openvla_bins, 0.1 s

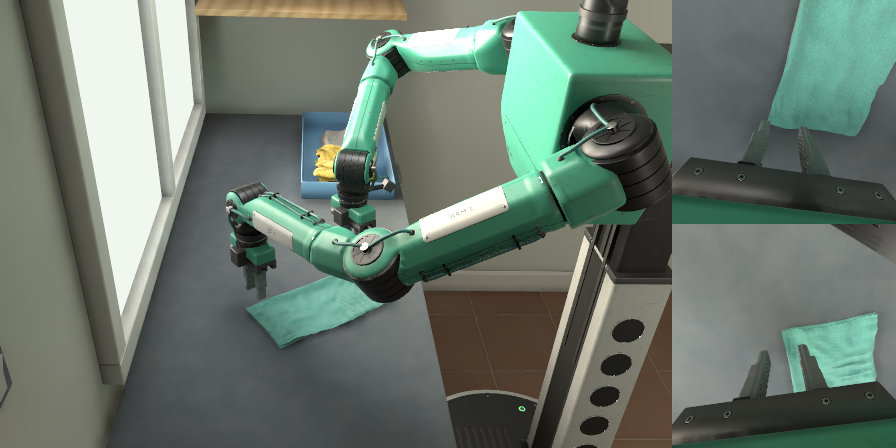R 40 54 1612, 1 86 51, 58 41 -70, 35. L -173 138 1477, 0 87 50, 59 40 -70, 35. Base. Camera 1782, 3 -83 -55

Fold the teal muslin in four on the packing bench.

126 124 125 131 117 124 81 135 127 121 131 117 124 80 128 128 128
